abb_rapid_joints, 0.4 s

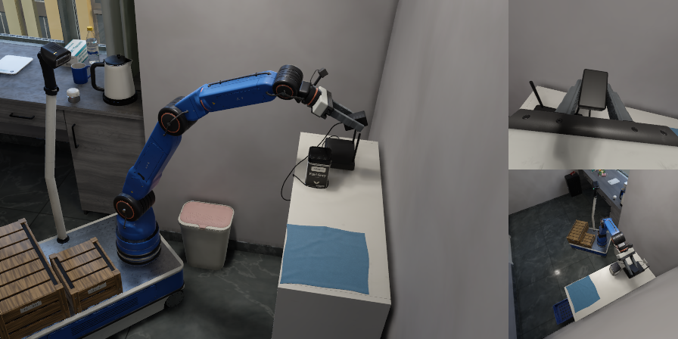R joints 62 21 43 20 55 154, 758 -835 1249, 65 -63 -44, -66 -75 9, 49. Camera -439 -1791 2121, 51 63 -59, 80 -59 6
MoveAbsJ [62.4,21.2,42.8,20.2,54.7,153.9], vmax, fine, tool0;
g_MoveTo 49.4;

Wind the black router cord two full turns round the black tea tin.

MoveAbsJ [68.2,26.2,43.1,24.3,44.2,149.8], vmax, fine, tool0;
g_MoveTo 39.5;
